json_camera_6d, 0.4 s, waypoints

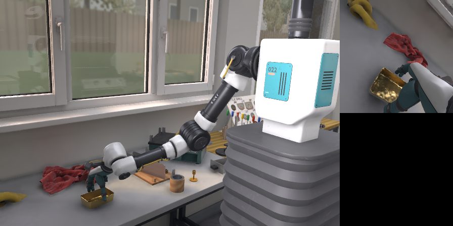R -293 324 1209, -4 97 22, -70 -19 69, 86, tips 15 -4 125, 24 98 126, 6 97 126, -10 40 66, -22 39 60. Base. Camera 1394, 4 -97 -22
{"arm": {"position": [-0.293, 0.324, 1.209], "rotation": [-0.715, 0.126, -0.688, -0.698, -0.186, 0.692], "gripper": 0.086, "thumb": [0.015, -0.004, 0.125], "index": [0.024, 0.098, 0.126], "middle": [0.006, 0.097, 0.126], "ring": [-0.010, 0.040, 0.066], "little": [-0.022, 0.039, 0.060]}, "base": [0.000, 0.000, 0.000]}

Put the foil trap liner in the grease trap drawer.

{"arm": {"position": [-0.293, 0.324, 1.209], "rotation": [-0.715, 0.126, -0.688, -0.698, -0.186, 0.692], "gripper": 0.074, "thumb": [0.015, 0.002, 0.125], "index": [0.023, 0.093, 0.126], "middle": [0.006, 0.088, 0.126], "ring": [-0.010, 0.040, 0.067], "little": [-0.021, 0.039, 0.060]}, "base": [0.000, 0.000, 0.000]}
